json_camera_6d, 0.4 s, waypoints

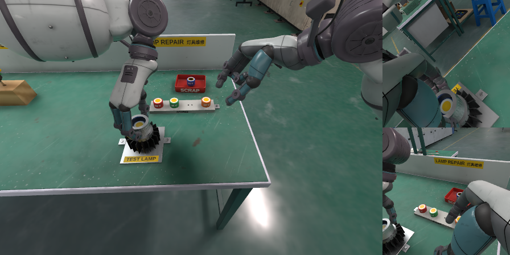R 89 -96 413, -57 65 51, -23 -72 66, 31, tips 21 22 153, 21 94 155, 9 54 92. L -149 -14 460, 2 66 75, 28 -72 64, 50, tips 22 -23 153, 30 -93 155, 6 -92 155. Camera 422, 0 -67 -75
{"right": {"position": [0.089, -0.096, 0.413], "rotation": [-0.788, -0.256, -0.559, -0.231, -0.719, 0.655], "gripper": 0.031, "thumb": [0.021, 0.022, 0.153], "index": [0.021, 0.094, 0.155], "middle": [0.009, 0.054, 0.092]}, "left": {"position": [-0.149, -0.014, 0.460], "rotation": [-0.961, -0.195, 0.196, 0.276, -0.721, 0.636], "gripper": 0.050, "thumb": [0.022, -0.023, 0.153], "index": [0.030, -0.093, 0.155], "middle": [0.006, -0.092, 0.155]}}

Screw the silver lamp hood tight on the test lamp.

{"right": {"position": [0.090, -0.097, 0.412], "rotation": [-0.787, -0.257, -0.560, -0.231, -0.720, 0.654], "gripper": 0.030, "thumb": [0.022, 0.023, 0.153], "index": [0.022, 0.093, 0.155], "middle": [0.009, 0.054, 0.091]}, "left": {"position": [-0.147, -0.014, 0.460], "rotation": [-0.596, -0.602, 0.532, 0.803, -0.449, 0.392], "gripper": 0.035, "thumb": [0.023, -0.036, 0.151], "index": [0.030, -0.085, 0.153], "middle": [0.006, -0.088, 0.153]}}
